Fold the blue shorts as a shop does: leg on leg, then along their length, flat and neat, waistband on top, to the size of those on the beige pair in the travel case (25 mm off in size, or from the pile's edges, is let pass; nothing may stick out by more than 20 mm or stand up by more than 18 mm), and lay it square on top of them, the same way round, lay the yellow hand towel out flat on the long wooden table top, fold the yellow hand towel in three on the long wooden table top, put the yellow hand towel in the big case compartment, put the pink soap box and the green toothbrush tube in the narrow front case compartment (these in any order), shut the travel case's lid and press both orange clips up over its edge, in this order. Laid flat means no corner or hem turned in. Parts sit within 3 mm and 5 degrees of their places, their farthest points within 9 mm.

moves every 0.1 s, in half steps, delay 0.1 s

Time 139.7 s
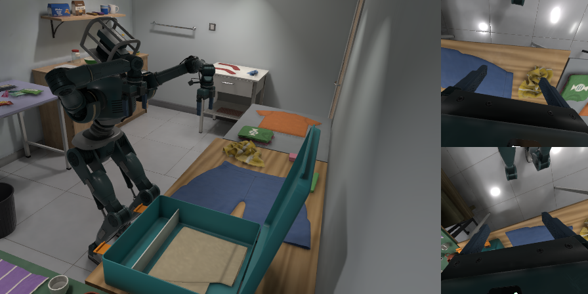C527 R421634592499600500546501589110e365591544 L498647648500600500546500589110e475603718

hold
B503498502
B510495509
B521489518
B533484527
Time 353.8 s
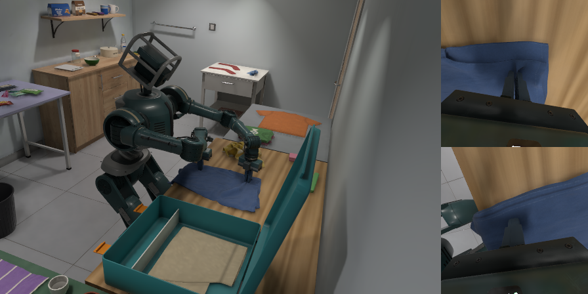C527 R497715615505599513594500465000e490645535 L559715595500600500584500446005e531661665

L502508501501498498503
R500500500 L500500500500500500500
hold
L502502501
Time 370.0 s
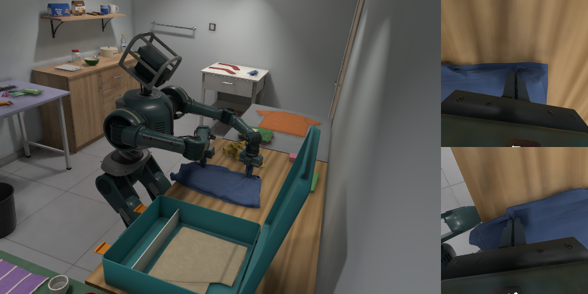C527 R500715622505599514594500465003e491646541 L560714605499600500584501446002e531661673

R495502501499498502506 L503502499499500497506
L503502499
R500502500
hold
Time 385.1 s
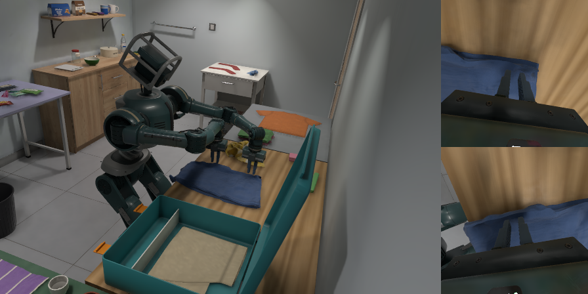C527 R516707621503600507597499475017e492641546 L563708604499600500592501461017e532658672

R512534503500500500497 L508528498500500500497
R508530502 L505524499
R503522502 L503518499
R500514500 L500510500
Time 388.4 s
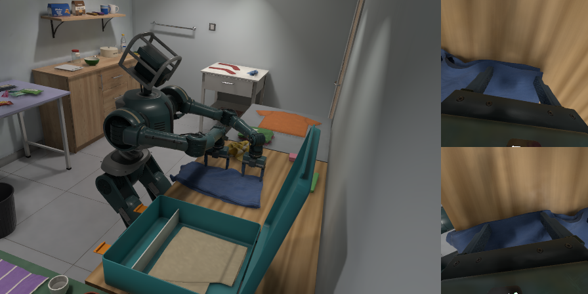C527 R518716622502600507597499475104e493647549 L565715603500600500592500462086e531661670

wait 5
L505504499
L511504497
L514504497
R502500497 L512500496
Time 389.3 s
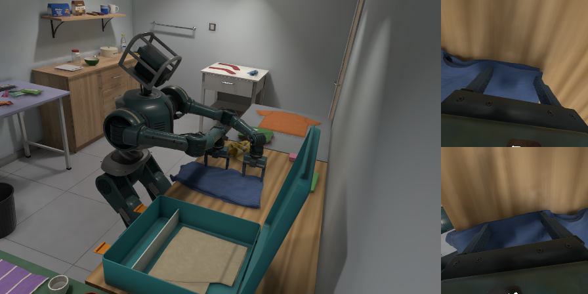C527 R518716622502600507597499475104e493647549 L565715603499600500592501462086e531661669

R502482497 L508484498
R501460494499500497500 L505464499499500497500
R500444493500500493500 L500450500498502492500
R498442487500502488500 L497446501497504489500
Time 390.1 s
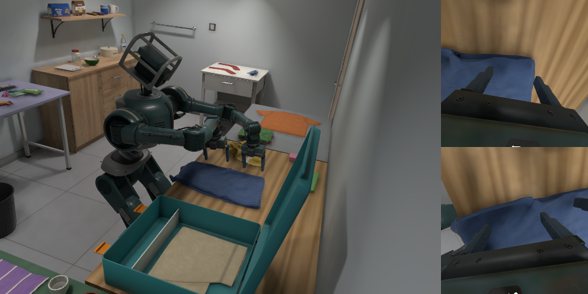C527 R518699614519598506595483473104e491636540 L564699603515599496588484456086e532655674

R493456419500506469500 L453454504492514471500
R494460417500504469500 L452458506493514473500
R499464422497504470500 L455462505493512473500
R503470427495504469500 L457468502492510471506
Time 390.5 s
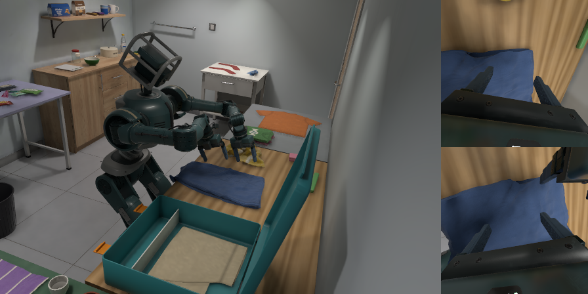C527 R516690597541591505587462469104e484628523 L555690604535593488578464449086e531653683

R507472431493502470500 L460472501490506470500
R507474431490500470500 L462472500490502470509
R510474434487500471500 L462474500490500470500
R513476433487500471500 L460476501488498469504
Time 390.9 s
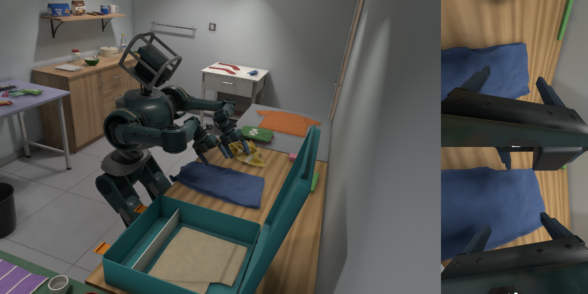C527 R517684583560580500577442471104e475625511 L546683604554582480566444449097e529652688

R516478432488502469500 L460478501488500469500
R516482435488502469500e460498462 L461480499490500470500e502498489
R515486448490500475500 L468486499493500477500
R511490462493500481500 L475490499493500484500
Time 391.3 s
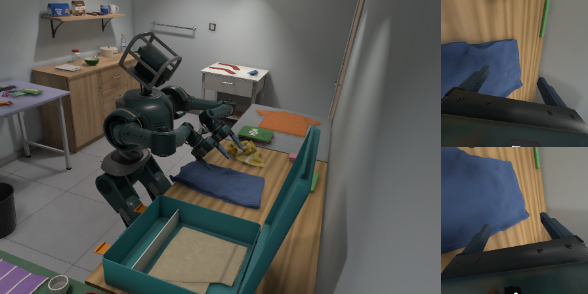C527 R520679569576565494562425476104e467624502 L538679604570566474552427455101e530652687

R506496478496500491500 L487496499496500491500
R502500492 L496498500498500496503
L500500500500500500500
hold
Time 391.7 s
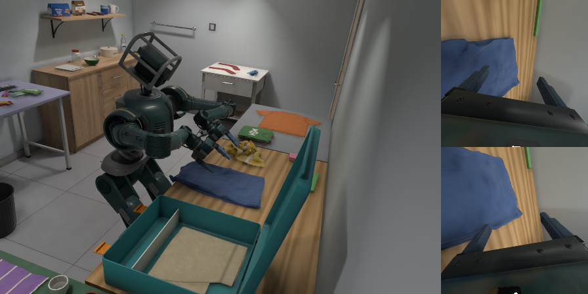C527 R521679565580560493557421478104e463624499 L536678604574561472547423457101e530653685

hold
hold
hold
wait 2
B497500500
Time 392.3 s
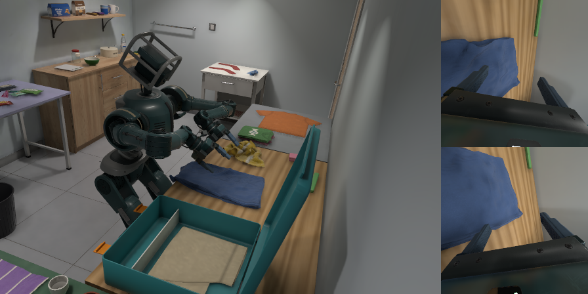C527 R521679566580560493558421478104e463624499 L536678604574562472548424457104e530653685

B489500501
B477500503
B464500505
B453500506
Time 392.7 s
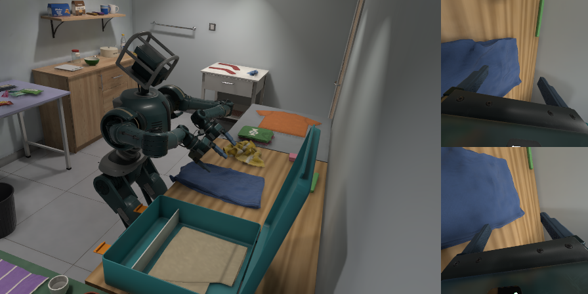C527 R516679568579560493558421479104e459624501 L530678606574562473548424457104e526653687

B444501507
B438501508
B434500508
B433500508
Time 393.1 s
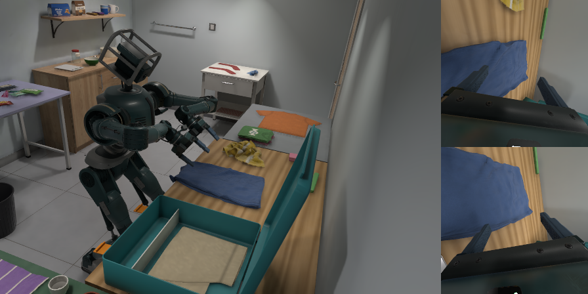C527 R495679579580560495558421480104e441624509 L508678617574562474549424458104e504653697

B434500508
B437500508
B443500508
B451501507
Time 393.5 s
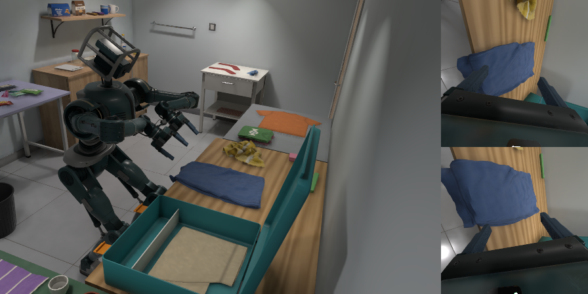C527 R470679590580560497559421481104e418624519 L482678629575562476550423459104e476653708

B461501505
B473500503
B486500502
L503502499
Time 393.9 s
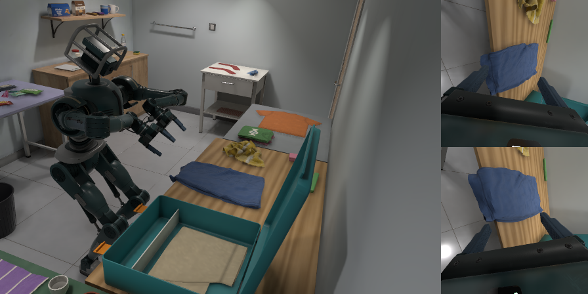C527 R456678596580560498559421482104e403624526 L468678635575561477550423460104e458653715

hold
hold
hold
hold
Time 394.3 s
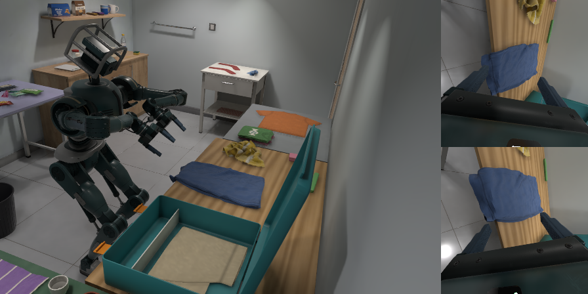C527 R456679596580560498559421482104e402624526 L468678635575562477550424460104e457653716

hold
R500504500 L500504500
R500516500e500516500 L500516500e500516500
R500532500e500532500 L500532500e500532500
R500546500e500546500 L500546500e500544500
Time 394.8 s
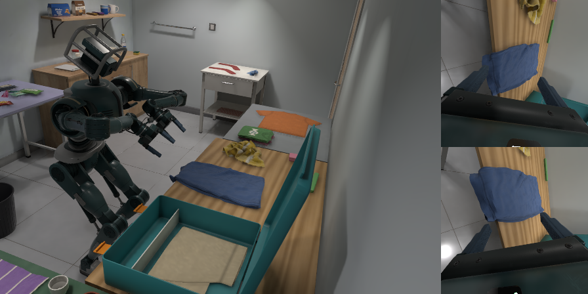C527 R456681596580560498559421482104e402626526 L468680635575562477550424460104e457654716

R500554500e502552501 L500554500e499550502
R500556500e502552501 L500556500e499552502
R500548500e500548500 L500550500e500550500
R500546500e500548500 L500546500e500548500
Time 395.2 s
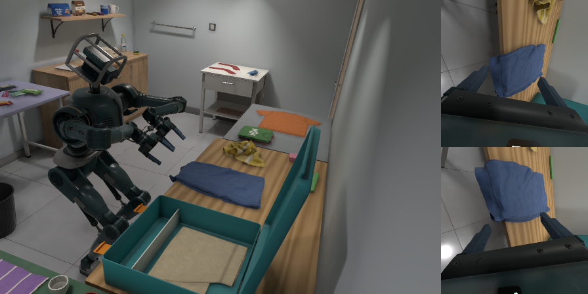C527 R456692596580560498559421482104e403636526 L468691635575562477550424460104e457664716

R500544500e500546500 L500544500e500546500
R500540500e498542499 L500540500e500542500
R500526500e496530500 L500526500e501532498
R500512500 L500512500
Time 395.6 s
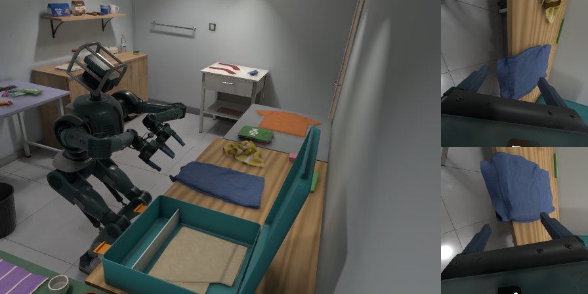C527 R456701596580560498559421482104e403646526 L468700635575562477550424460104e457674716

hold
hold
L500502500
hold
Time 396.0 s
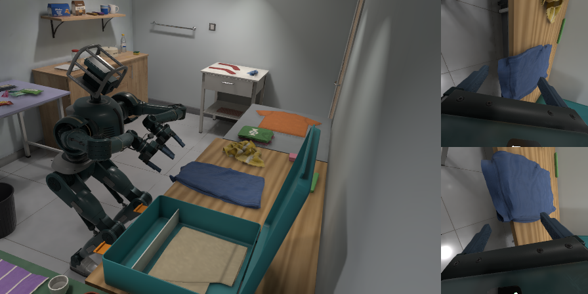C527 R456701596580560498559421482104e402647526 L468701635575562477550424460104e457676716

R500504500 L501502498
R503512502 L503510495
R509522505 L505522491
R515532507 L512534488500502500500
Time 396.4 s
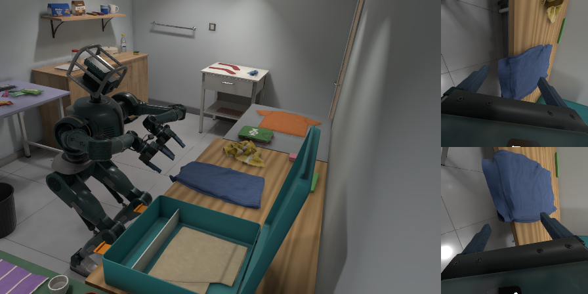C527 R456703596580560498559421482104e403648526 L468701635575562477550423460104e457676716

R519540507500502500500 L518540483
R522542502 L522540483
R525538497 L527536483
R530534493 L530534485500502500500
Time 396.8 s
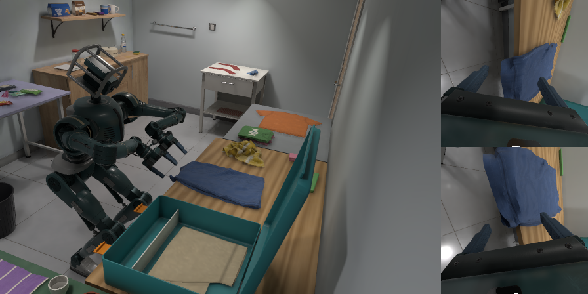C527 R461711597580560497559421482104e406653528 L472710631575562477550424459104e457680715

R533532488 L534532486e498506499
R537530485 L539530486e500504500
R540528485e502510501 L539530486e499506497
R540530485 L539530486
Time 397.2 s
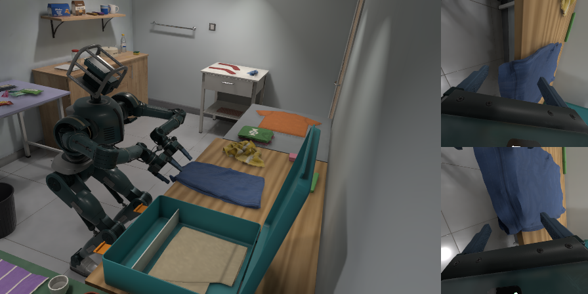C527 R468718594580560497559421482104e407658528 L480717628575562476550424459104e456682714

R536528487 L536528487
R528524489 L528524489
R521516492 L520516494
L511508497
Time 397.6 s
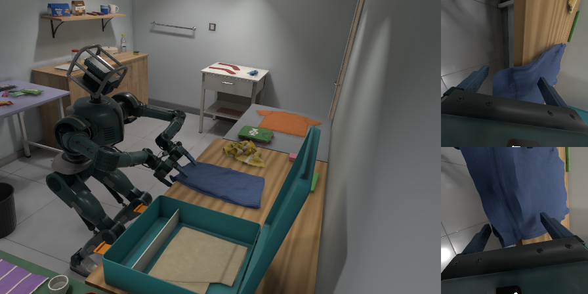C527 R475723592580560497559421482104e408660529 L487722626575562476550424459104e456684713

R504502498
R500500500
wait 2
L501500498
R509500496 L509500496
R518500494 L516498493
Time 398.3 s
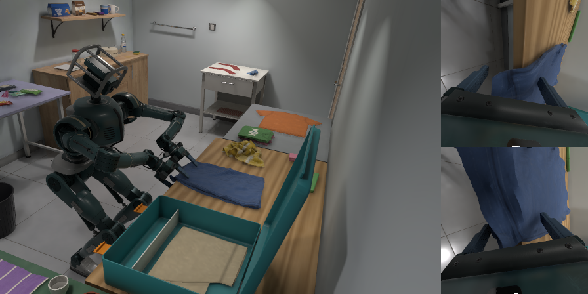C527 R476724591580560497559421482104e408661529 L488723626575562476550424459104e456685713

R516498493 L516498493
R508496498500500500497 L509496496500500500497
R497490501 L499492502
R490486505 L490486505500500500497
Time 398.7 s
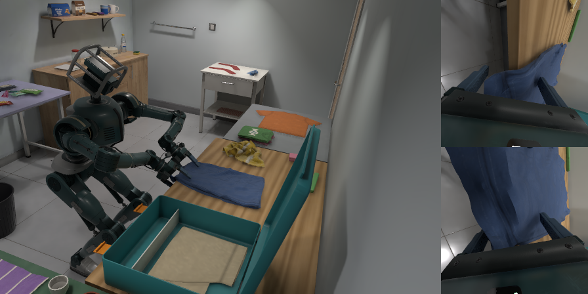C527 R479723590580560497559421482101e408661529 L490722624575562476550424459101e456685712

R482482506 L484482507
R482480506500500500490 L481480507500500500493
R480480506 L480480506e502486504
R479482508500500500492 L479482508500500500493
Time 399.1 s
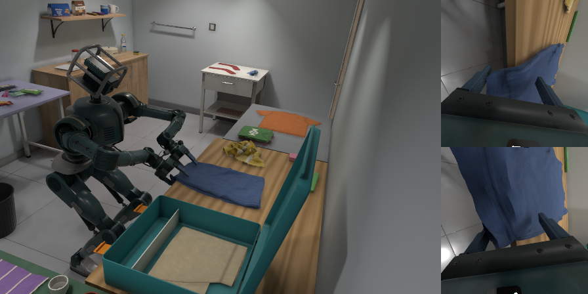C527 R476720592580560497559421482093e407659528 L488719626575562476550424459091e456684713

R479486508e501484505 L479486508
R481488507500500500487e501486505 L481488507500500500487
R482488506 L482488506
R484490507500500500482 L484490507500500500482
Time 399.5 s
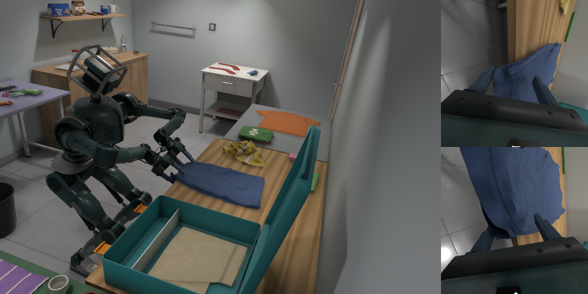C527 R472717593580560497559421482081e407656528 L484716627575562476550424459080e457682714

R485492505 L485492505
R487494506500500500478 L488494504500500500478
R491498504 L489496503
R492500505500500500471 L491498504500498500471
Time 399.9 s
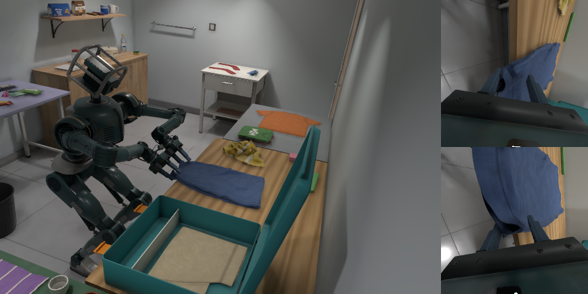C527 R468715594580560497559421482050e406655528 L480714628575562476550424459049e457681715

R493502503
R495502501500500500490 L495502501500500500468
R495502501500500500490 L496504502
R497504501500500500490 L497506501
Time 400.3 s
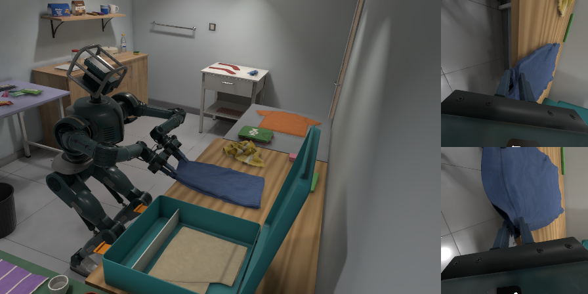C527 R467715595580560497559421482023e407656528 L479714629575562476550424459014e457682715

R499504502500500500490
R500502500500500500493
R500500500500500500495 L499500502
hold
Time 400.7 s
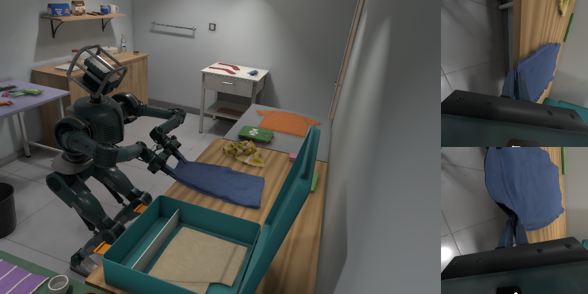C527 R467716595580560497559421482007e407656528 L478714629575562476550424459006e456682715

hold
hold
hold
R501484498 L503486499
R503468499499500502500 L503468499
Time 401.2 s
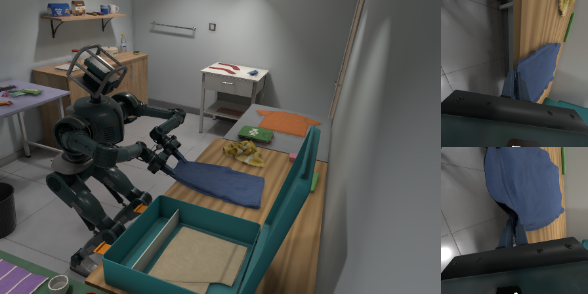C527 R467715595580560497559421482007e407656528 L478714629575562476550424459006e456682715

R505446499501498503500 L507448497502498501500e510468492
R511432497501498503500 L511436497501496503500e511460490
R515426495501498505500 L516430496502498504500
R519428495503498507500 L519432495503498507500
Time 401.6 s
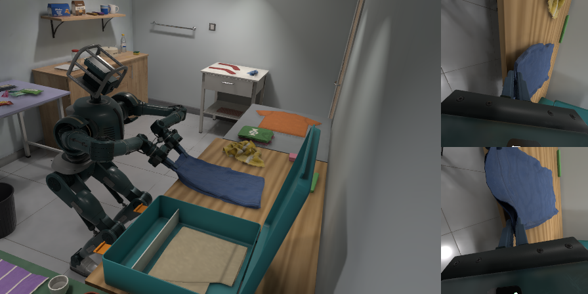C527 R468704594579562498560422482007e404650527 L480703629574563478552425460006e458677713

R523430493503500507500e481454500 L523434493503500507500
R526432492502500508500 L526434492502500508500
R530432493503500511500 L530436493504500509500
R534434490504500512500 L535438493503500511500
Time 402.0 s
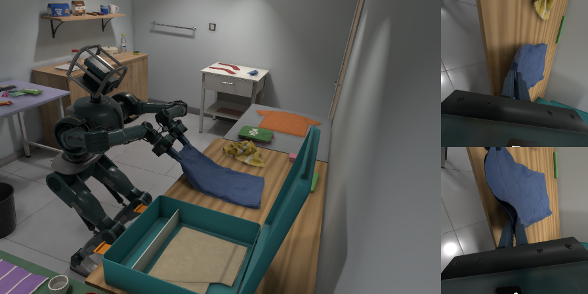C527 R473689593575566500565426481007e400640527 L485689627571568479556429458006e459669711

R537438490504500512500 L538440491503500511500
R540440489503500511500 L540442489503500511500
R544444489503500511500 L542446488505500510500
R545446488504500512500 L545448488504500512500
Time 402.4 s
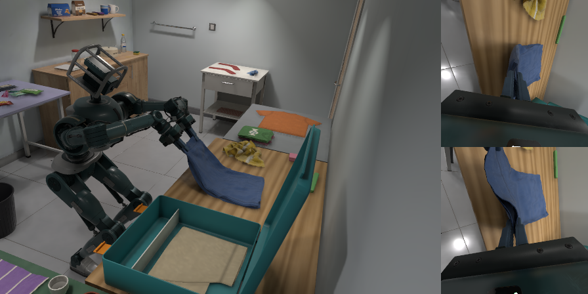C527 R482677591569573501571433479007e400635529 L493677625564574480562435456006e460662707

R548450487504500512500 L549452488504498512500
R552452485503500511500 L552454487503498511500
R556456485503500511500 L553458486504500509500
R557460483503500511500 L556460485504500509500
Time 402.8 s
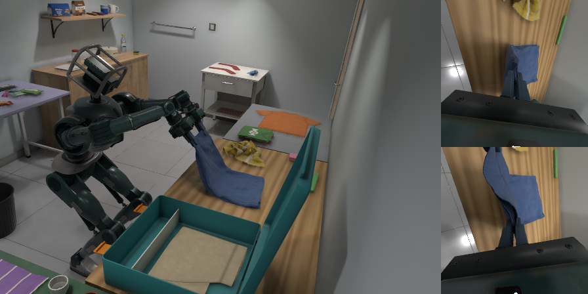C527 R492666588562578503577440477007e403633534 L503667622557580483568442455005e461656700

R560464483502500508500 L559464484503500507500
R560468483503500507500 L560468485503500507500
R551474486501500505500 L552476487501500505500
R538482488501500505500 L538484491501498503500
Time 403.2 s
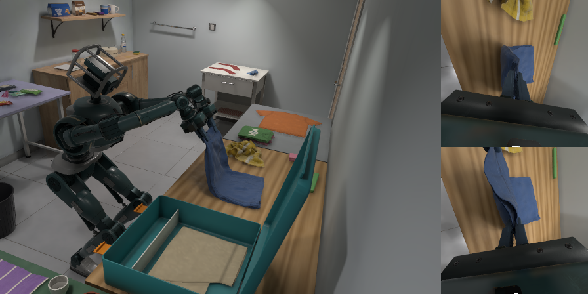C527 R503660585557582505580445477007e410633543 L513661619553584484571447453005e460649690

R520490494 L519492495
hold
L502498501500500500500
hold
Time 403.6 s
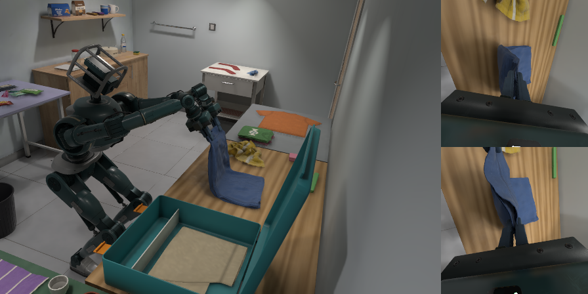C527 R508658584555583506582448476007e414633548 L518658618552584485572448454005e460647685

L500500500
hold
hold
R501500498
R503498499
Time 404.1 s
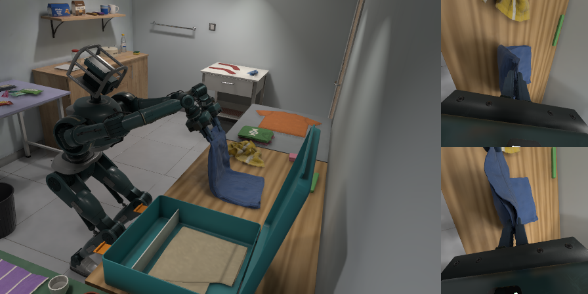C527 R508657583555583506582447476007e413633548 L518658618551584485572448454005e460647685

hold
hold
R498500499
hold
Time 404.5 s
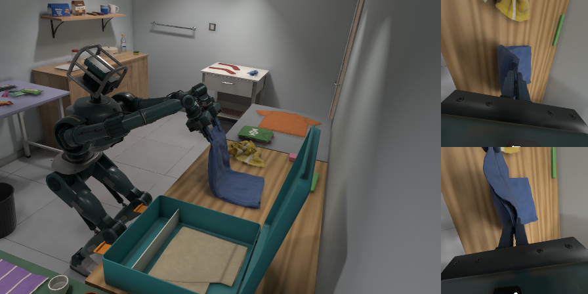C527 R509657583555583506582447476007e414633549 L518658618551585485572448454005e460647685

hold
B501500500
L500500500502500501500 B506500500
B519500500
B535501500
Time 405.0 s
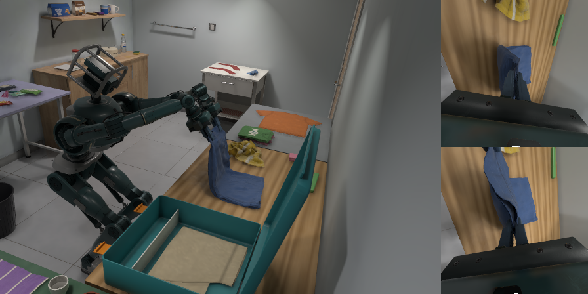C527 R509657583555583506582447476007e414633548 L519658618551585485572448454005e460647685

B548501500
B555501500
L500500500 B556501500
B551501500
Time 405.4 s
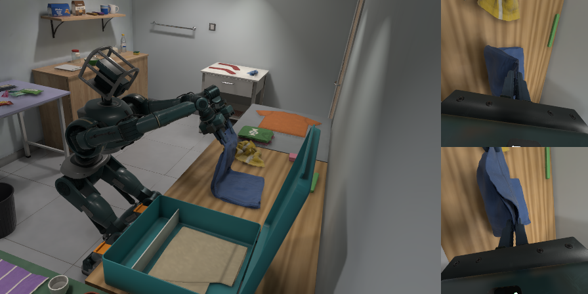C527 R526657578555583506582447476007e431633543 L536659613551585485572449453005e477647680

B540501500
B524501500
hold
hold
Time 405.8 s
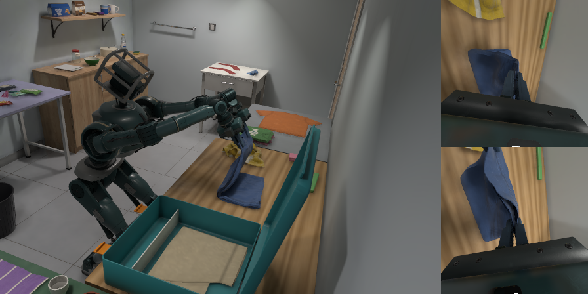C527 R544658573555583506582448476007e448633539 L553659608550585485572449453005e494647675

hold
hold
hold
hold
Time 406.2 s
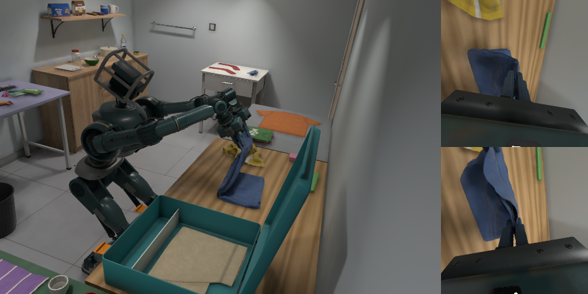C527 R543657574555583506582447476007e448633539 L553658608551585485572449453005e494647675

hold
R500500500
hold
R497500501 L497500501
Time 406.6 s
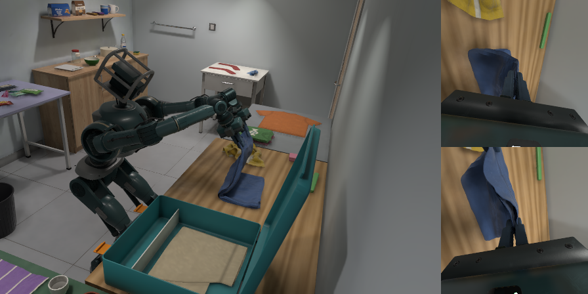C527 R543657574555583506582447476007e448633539 L553658608551585485572449453005e494647675

R495500501 L495500501 B501500500
R493498500 L493500503 B503500500
R492498502 L492500502 B505500500
R489500503 L489500503 B506500500
